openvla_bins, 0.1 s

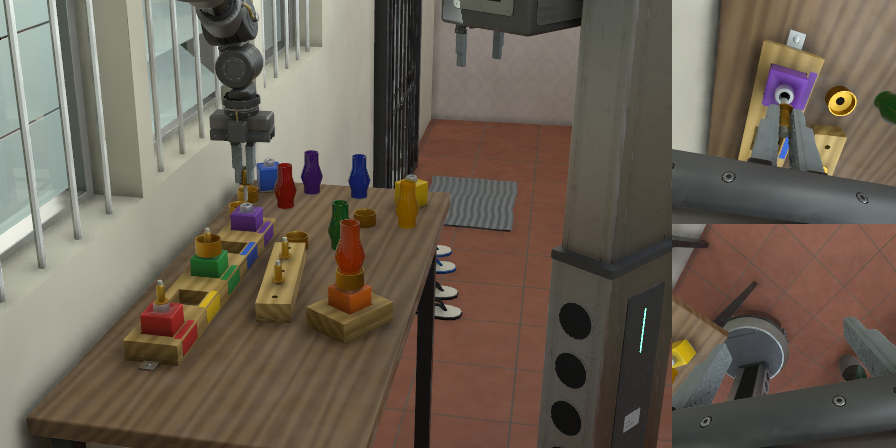R 324 -377 2173, 1 93 37, 76 -25 61, 110. L -170 -90 1792, 1 93 37, 99 5 -15, 11. Base. Camera 1511, -1 -93 -37

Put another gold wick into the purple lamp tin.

128 128 128 128 128 128 255 128 135 130 128 128 128 16 128 128 128
